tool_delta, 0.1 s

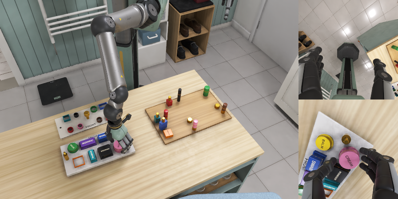R -136 1074 681, 2 100 -2, 84 -2 -54, 63, tips 0 -39 145, 23 37 146, 0 41 146, -23 37 146. L 442 807 1397, 0 100 0, -23 0 -97, 126, tips 0 76 145, 23 -74 147, 0 -74 147, -23 -74 147. Base. Camera 1122, 0 75 66, 100 0 0

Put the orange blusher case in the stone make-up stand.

R500500496500500500498t500499500i500501500m500497500r500500500 L500500500500500500500 B500500500
